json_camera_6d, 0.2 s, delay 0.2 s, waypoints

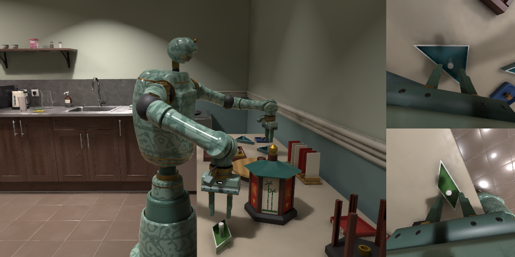R 83 256 854, 0 98 20, -96 -5 27, 40. L 475 70 1756, 0 98 21, -24 -20 95, 40. Base. Camera 509, -1 -98 -20
{"right": {"position": [0.083, 0.256, 0.854], "rotation": [-0.270, 0.195, -0.943, -0.963, -0.050, 0.266], "gripper": 0.040}, "left": {"position": [0.475, 0.070, 1.756], "rotation": [-0.970, 0.055, -0.238, -0.244, -0.199, 0.949], "gripper": 0.040}, "base": [0.000, 0.000, 0.000]}

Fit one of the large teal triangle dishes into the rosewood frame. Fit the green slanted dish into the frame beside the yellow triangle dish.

{"right": {"position": [0.088, 0.277, 0.854], "rotation": [-0.267, 0.195, -0.944, -0.964, -0.049, 0.263], "gripper": 0.040}, "left": {"position": [0.475, 0.091, 1.755], "rotation": [-0.972, 0.058, -0.228, -0.236, -0.199, 0.951], "gripper": 0.040}, "base": [0.000, 0.000, 0.000]}
